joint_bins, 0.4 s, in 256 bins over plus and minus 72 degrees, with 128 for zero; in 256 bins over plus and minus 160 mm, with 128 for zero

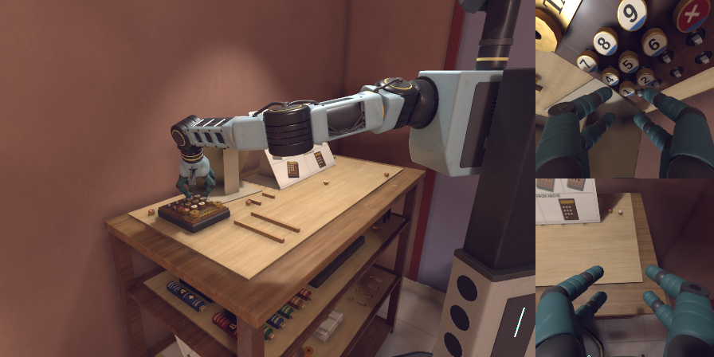R joints 105 84 -118 134 -124 30 -58, 481 -191 150, 65 46 -61, 58 -82 0, 49, tips 19 -32 131, 19 32 131, -19 32 131, -19 -32 131. L joints 111 111 -114 74 -76 64 42, 337 686 73, 46 -6 -89, 13 99 0, 35, tips 18 29 131, 19 -22 131, -19 -20 131, -19 20 131. Torso joints 745. Base. Camera -587 682 418, 92 -21 -33, -23 -97 0

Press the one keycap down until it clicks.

128 128 128 128 128 128 128 110 128 128 128 128 128 128 128 128 128 128 128 128 129 121 127 114 133 131 121 64 128 123 128 128 128 128 128 128 128 128 128 128 128 128 128 128
